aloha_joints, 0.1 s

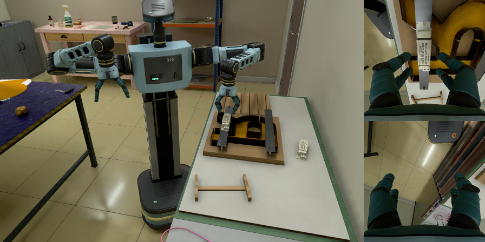R joints 129 73 -96 124 -62 109 146, 334 -268 317, 0 0 -100, 0 100 0, 112, tips 19 -66 131, 19 66 131, -19 66 131, -19 -66 131. L joints 109 80 -105 136 -85 91 117, 337 269 164, 0 0 -100, 48 88 0, 51, tips 19 34 131, 19 -33 131, -19 -34 131, -19 33 131. Torso joints 692. Base. Camera 1438 -221 794, -84 20 -50, 25 97 -3
[1.911, 1.397, -1.827, 2.372, -1.475, 1.584, 2.035, 0.46, 0.019, 0.034, 0.131, 0.019, -0.033, 0.131, -0.019, -0.034, 0.131, -0.019, 0.033, 0.131, 2.249, 1.273, -1.669, 2.172, -1.079, 1.902, 2.544, 1.00, 0.019, -0.066, 0.131, 0.019, 0.066, 0.131, -0.019, 0.066, 0.131, -0.019, -0.066, 0.131, 0.692, 0.000, 0.000, 0.000]

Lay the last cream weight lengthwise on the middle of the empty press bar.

[1.908, 1.378, -1.828, 2.360, -1.474, 1.582, 2.041, 0.46, 0.019, 0.033, 0.131, 0.019, -0.034, 0.131, -0.019, -0.034, 0.131, -0.019, 0.033, 0.131, 2.243, 1.275, -1.674, 2.162, -1.088, 1.901, 2.530, 1.00, 0.019, -0.066, 0.131, 0.019, 0.066, 0.131, -0.019, 0.066, 0.131, -0.019, -0.066, 0.131, 0.692, 0.027, -0.017, -0.001]
